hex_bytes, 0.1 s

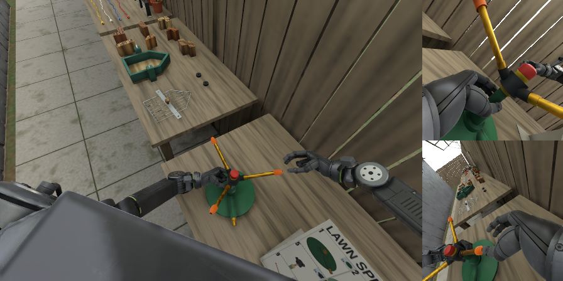R 247 548 272, -89 45 -6, 8 29 95, 28, tips 12 19 104, 23 60 106, 4 60 106, -8 34 52, -18 34 48. L 75 670 259, 86 4 -51, -51 1 -86, 15, tips 13 -25 104, 20 -53 105, 5 -53 106, -9 -36 47, -18 -35 43. Base. Camera 769, 0 83 56, 100 0 0

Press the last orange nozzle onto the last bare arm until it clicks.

7F77D98027E481980E9C3800800800800800800800800800800800800800800800800800800800800800FE7800800800800800800800800800800800800800800800800800800
